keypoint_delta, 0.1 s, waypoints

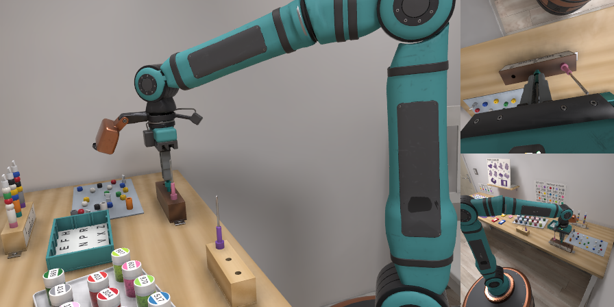R -173 288 938, 0 100 0, 33 0 -94, 7. Base. Camera 379, -1 25 97, 100 6 0

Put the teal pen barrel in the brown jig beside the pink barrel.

R500509500502501492498501506 B500499500
